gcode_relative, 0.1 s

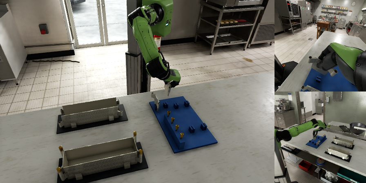R 388 -492 177, -33 33 -89, 63 78 6, 0, tips 16 41 124, 22 54 125, 3 53 125, -13 52 121. Base. Camera 709 -1243 712, -45 66 -60, 83 56 0

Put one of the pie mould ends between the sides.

G91 G1 X1.6 Y-0.5 Z0.4 A0.0 B-0.3 C-0.5 S0.0
